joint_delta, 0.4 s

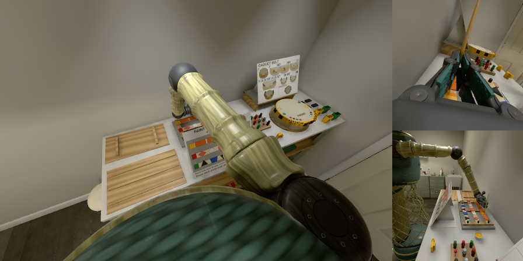R joints 95 0 -5 67 -83 -88 -29, 828 -489 131, -9 -100 0, -100 9 1, 7. Torso joints 828. Base. Head -27 50. Camera 119 -35 822, 58 -29 -76, -45 -89 0

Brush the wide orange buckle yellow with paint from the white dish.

R511501504533496501525493 B500500500
